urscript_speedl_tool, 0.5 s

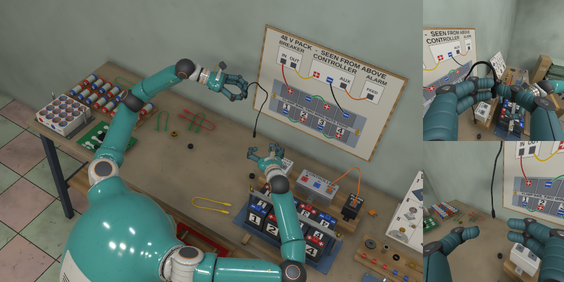R 262 1290 1186, -14 24 96, 99 1 14, 42, tips 0 -30 130, 12 29 130, -12 29 131. L 182 1080 1254, 95 25 -21, -21 -2 -98, 4, tips 0 12 131, 12 -7 131, -12 -9 131. Base. Camera 1603, 4 73 68, 100 -5 0

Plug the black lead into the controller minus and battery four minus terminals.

speedl(in_tool([0.000, -0.002, 0.000, 0.00, 0.00, 0.00]), a=5) # right
rq_move(169) # right
set_thumb([0.000, 0.000, 0.000]) # right
set_index([0.000, 0.000, 0.000]) # right
set_middle([0.000, 0.000, 0.000]) # right
speedl(in_tool([0.002, 0.002, 0.005, 0.01, 0.01, 0.02]), a=5) # left
rq_move(254) # left
set_thumb([0.000, 0.000, 0.000]) # left
set_index([0.000, 0.000, 0.000]) # left
set_middle([0.000, 0.000, 0.000]) # left
set_base([0.000, 0.000, 0.000])
